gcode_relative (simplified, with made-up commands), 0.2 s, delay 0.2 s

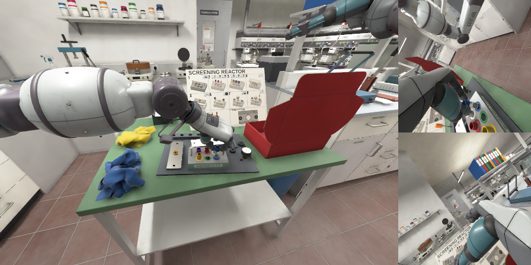R 650 -363 452, 78 57 -26, 62 -75 24, 119, tips 21 -14 152, 30 130 154, 6 130 155. L 623 -153 103, 38 -20 -90, 32 94 -7, 2, tips 22 -43 153, 24 -75 155, 9 -56 78. Camera 264 -17 406, 83 -16 -54, -19 -98 0

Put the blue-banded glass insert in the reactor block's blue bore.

T1 G91 G1 X-0.1 Y-0.1 Z0.0
T2 G91 G1 X0.0 Y0.2 Z-0.5 A-0.2 B0.5 C0.0 S0.3
